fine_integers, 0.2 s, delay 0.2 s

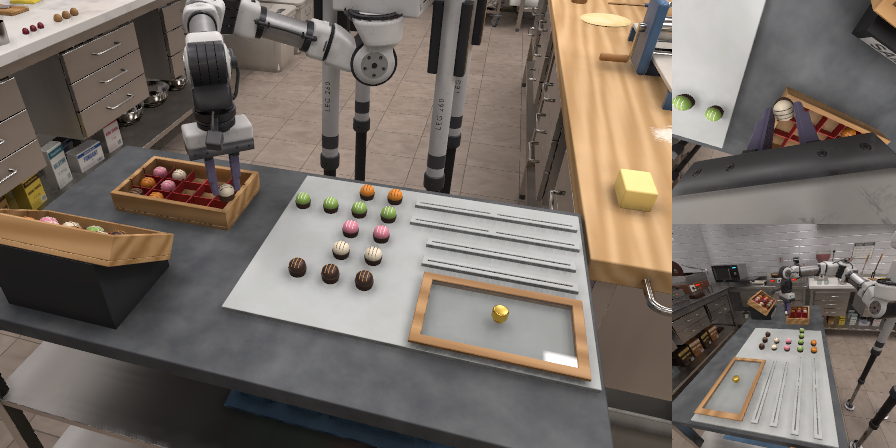R 721 -115 98, -1 -1 -100, 70 -72 0, 28. Base. Camera 1403 371 603, -75 -30 -59, -37 93 0
72117,-11517,9797,29074,11831,-127,2814,0,0,0

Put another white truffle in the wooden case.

71367,-20701,9242,31037,4239,-147,2447,-20,-17,-1
